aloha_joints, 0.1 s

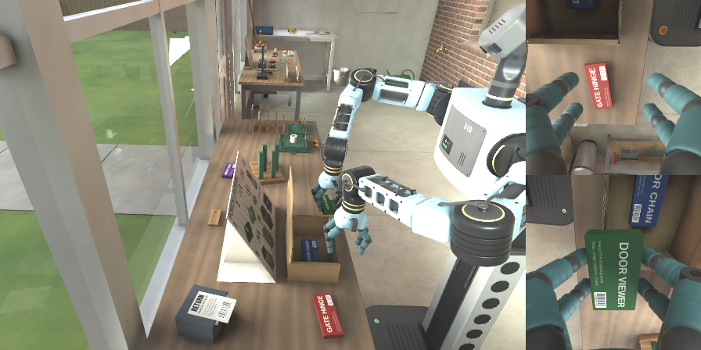R joints 98 25 -118 99 94 -65 66, 443 -82 169, -1 -1 -100, 100 10 -1, 44, tips 19 -29 131, 19 31 131, -19 31 131, -19 -29 131. L joints 85 47 -99 112 82 -79 65, 433 157 198, 2 -1 -100, -100 0 -2, 68, tips 19 42 131, 19 -42 131, -19 -42 131, -19 42 131. Torso joints 769. Base. Camera 657 891 864, 2 -86 -51, -100 -3 2
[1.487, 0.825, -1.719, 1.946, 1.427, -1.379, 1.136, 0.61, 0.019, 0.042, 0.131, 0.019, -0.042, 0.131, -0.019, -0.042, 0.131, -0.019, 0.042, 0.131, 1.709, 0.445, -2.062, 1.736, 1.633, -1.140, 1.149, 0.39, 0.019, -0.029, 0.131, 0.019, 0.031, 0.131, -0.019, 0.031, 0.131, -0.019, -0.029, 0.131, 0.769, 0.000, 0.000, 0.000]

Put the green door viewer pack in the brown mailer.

[1.549, 1.084, -1.702, 2.112, 1.481, -1.440, 1.032, 0.61, 0.019, 0.042, 0.131, 0.019, -0.042, 0.131, -0.019, -0.042, 0.131, -0.019, 0.043, 0.131, 1.603, 0.208, -2.030, 1.465, 1.657, -1.123, 1.203, 0.26, 0.019, -0.018, 0.129, 0.019, 0.014, 0.127, -0.019, 0.014, 0.127, -0.019, -0.014, 0.127, 0.768, 0.000, 0.000, 0.000]
